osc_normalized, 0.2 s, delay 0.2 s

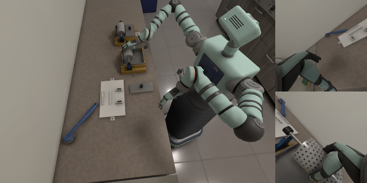R 440 -478 130, 30 -10 -95, 91 -28 31, 63, tips 13 1 105, 18 76 105, 3 77 105. L 425 100 258, 0 1 -100, -99 -14 0, 81, tips 13 10 103, 18 -89 104, 3 -89 105. Base. Camera 712 388 950, -20 -50 -84, -92 39 -1

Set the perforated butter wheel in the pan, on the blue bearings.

[0.013, 0.002, -0.002, 0.000, 0.000, 0.000, -0.19, 0.000, 0.000, 0.000, 0.000, 0.000, 0.000, 0.000, 0.000, 0.000, 0.002, -0.002, -0.001, 0.000, 0.000, 0.000, -1.00, 0.000, 0.000, 0.000, 0.000, 0.000, 0.000, 0.000, 0.000, 0.000, 0.000, 0.000, 0.000]
